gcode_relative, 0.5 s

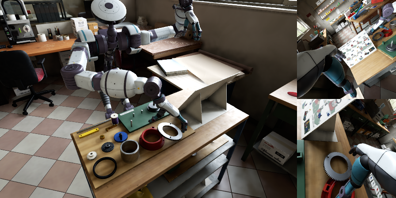R 907 5 94, 0 -20 -98, 64 75 -15, 119, tips 22 -32 141, 30 148 141, 6 150 141. L 477 483 424, 0 0 -100, -100 0 0, 119, tips 21 14 152, 30 -130 154, 6 -130 154. Base. Camera 1467 -424 746, -72 41 -56, 49 87 0

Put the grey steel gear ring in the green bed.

T1 G91 G1 X-0.2 Y12.8 Z0.6 A0.2 B-4.9 C-19.8 S119.0
T1 M100 (thumb) 0.0 -6.1 -2.6
T1 M100 (index) -0.2 4.1 -0.9
T1 M100 (middle) -0.5 0.7 1.3
